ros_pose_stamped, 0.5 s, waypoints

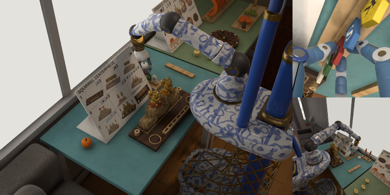R 571 -38 59, -22 6 -97, -2 -100 -6, 17, tips 0 -16 147, 15 8 147, -15 8 147. Base. Camera -260 1208 1320, 39 -60 -70, -84 -54 -1
pose: {position: {x: 0.5708, y: -0.0378, z: 0.0593}, orientation: {x: -0.994, y: 0.005, z: 0.109, w: 0.030}}
gripper: {position: 0.0173}
thumb: {thumb_x: 0.0000, thumb_y: -0.0164, thumb_z: 0.1466}
index: {index_x: 0.0146, index_y: 0.0083, index_z: 0.1467}
middle: {middle_x: -0.0147, middle_y: 0.0082, middle_z: 0.1468}
base: {forward: 0.0000, left: 0.0000, turn_left: 0.000}

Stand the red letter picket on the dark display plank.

pose: {position: {x: 0.5708, y: -0.0378, z: 0.0594}, orientation: {x: -0.994, y: 0.005, z: 0.109, w: 0.030}}
gripper: {position: 0.0029}
thumb: {thumb_x: 0.0000, thumb_y: -0.0083, thumb_z: 0.1442}
index: {index_x: 0.0064, index_y: 0.0024, index_z: 0.1431}
middle: {middle_x: -0.0052, middle_y: 0.0023, middle_z: 0.1433}
